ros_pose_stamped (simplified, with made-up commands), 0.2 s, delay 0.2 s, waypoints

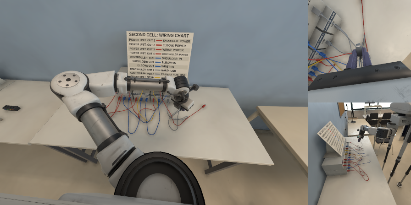R 639 -126 148, 26 -25 -93, -68 -73 1, 16. Base. Head 5 49. Camera 248 7 625, 66 6 -75, 9 -100 0
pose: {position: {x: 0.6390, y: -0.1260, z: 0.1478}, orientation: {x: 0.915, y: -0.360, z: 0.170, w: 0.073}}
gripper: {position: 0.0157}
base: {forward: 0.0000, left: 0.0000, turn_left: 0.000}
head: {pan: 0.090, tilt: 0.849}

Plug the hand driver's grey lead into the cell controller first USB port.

pose: {position: {x: 0.7334, y: -0.0990, z: 0.1504}, orientation: {x: 0.980, y: -0.069, z: 0.187, w: 0.015}}
gripper: {position: 0.0000}
base: {forward: 0.0001, left: -0.0003, turn_left: 0.000}
head: {pan: 0.075, tilt: 0.850}
